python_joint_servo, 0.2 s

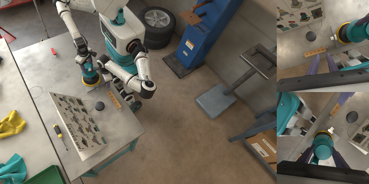R joints 120 6 -109 103 -63 70 148, 353 32 157, 0 0 -100, 87 49 0, 71. L joints 116 63 -103 138 -74 89 64, 300 228 167, 0 0 -100, -15 -99 0, 31. Torso joints 396. Base. Camera 526 801 1203, -32 -34 -88, -83 56 8
right.servo_j([2.093, 0.096, -1.901, 1.795, -1.095, 1.222, 2.585])
right.gripper.move(0.071)
left.servo_j([2.028, 1.105, -1.789, 2.402, -1.294, 1.552, 1.117])
left.gripper.move(0.031)
torso.move(0.396)
base.move(0.000, 0.000, 0.000)

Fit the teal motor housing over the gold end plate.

right.servo_j([2.087, 0.092, -1.907, 1.795, -1.101, 1.216, 2.588])
right.gripper.move(0.061)
